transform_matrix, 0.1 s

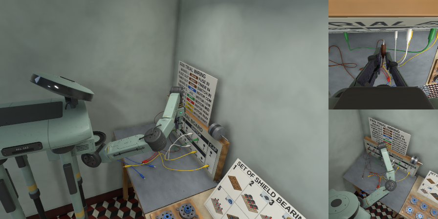R 770 34 189, 10 -12 -99, -4 -99 11, 11. Base. Camera 185 -874 867, 40 79 -46, 90 -42 7
matrix: 0.994 -0.040 0.102 0.770 -0.029 -0.993 -0.116 0.034 0.106 0.112 -0.988 0.189; gripper: 0.011
base: 0.000 0.000 0.000

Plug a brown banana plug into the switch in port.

matrix: 0.994 -0.013 0.105 0.778 -0.002 -0.994 -0.111 0.032 0.105 0.110 -0.988 0.180; gripper: 0.000
